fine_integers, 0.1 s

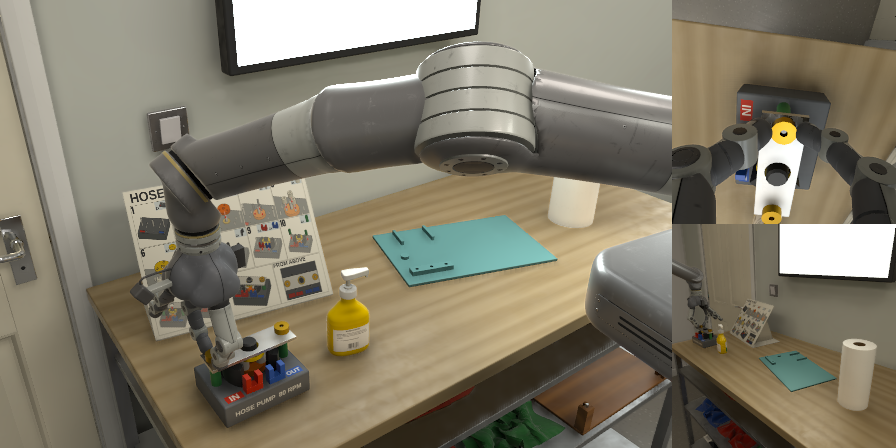R 455 558 940, 1 0 -100, 98 22 1, 20, tips 0 -23 176, 30 125 157, 0 21 178, -30 125 157. Base. Camera -308 716 1535, 80 -38 -46, -44 -90 -1
45512,55811,94044,19565,24485,128,2004,0,-2284,17607,3034,12456,15702,0,2050,17782,-3034,12461,15681,0,0,0

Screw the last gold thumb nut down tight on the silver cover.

45437,55764,93818,21483,22936,-15,387,0,-1284,17207,3034,12156,16002,0,651,17282,-3034,12161,15981,6,1,-3
